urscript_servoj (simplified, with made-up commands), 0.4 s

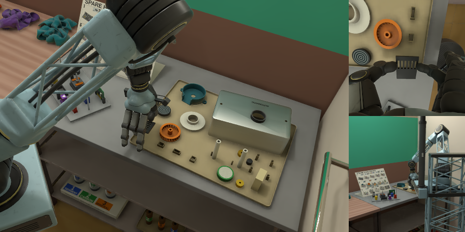R joints 18 44 53 127 -70 46 -132, 544 181 916, 10 -13 -99, -79 -61 0, 46, tips 0 -36 158, 30 100 174, 0 34 161, -30 101 174. Torso joints 551. Base. Camera 196 -561 1823, 37 59 -72, 89 -44 9
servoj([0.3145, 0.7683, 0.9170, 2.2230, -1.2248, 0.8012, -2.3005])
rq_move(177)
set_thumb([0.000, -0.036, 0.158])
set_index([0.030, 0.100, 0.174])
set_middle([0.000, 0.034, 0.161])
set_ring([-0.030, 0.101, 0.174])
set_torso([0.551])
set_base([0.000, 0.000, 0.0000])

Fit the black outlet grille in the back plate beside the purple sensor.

servoj([0.0722, 0.6667, 0.8743, 2.2487, -1.2952, 1.0132, -2.0741])
rq_move(203)
set_thumb([0.000, -0.033, 0.156])
set_middle([0.000, 0.028, 0.159])
set_base([0.000, 0.000, -0.0002])
